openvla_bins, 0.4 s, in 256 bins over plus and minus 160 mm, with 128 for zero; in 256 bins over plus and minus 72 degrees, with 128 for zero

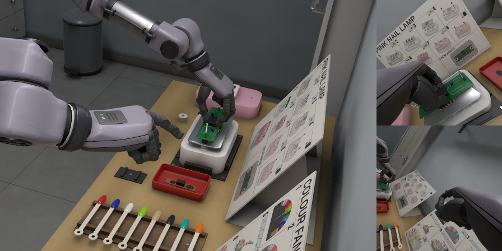R -64 53 785, 35 66 66, 83 -54 10, 0, tips 32 78 95, 26 110 122, 5 41 64, -11 37 59, -27 36 54. L 63 -17 1277, -10 85 51, -95 -23 20, 17, tips 15 -31 124, 22 -63 125, 5 -63 125, -12 -43 55, -28 -40 51. Base. Camera 759, 10 -84 -53

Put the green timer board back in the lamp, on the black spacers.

128 128 128 128 128 128 0 128 128 128 128 128 128 128 128 128 128 128 128 128 128 128 128 130 129 128 128 128 6 128 132 130 128 127 129 128 126 130 128 128 128 128 128 128 128 128 128
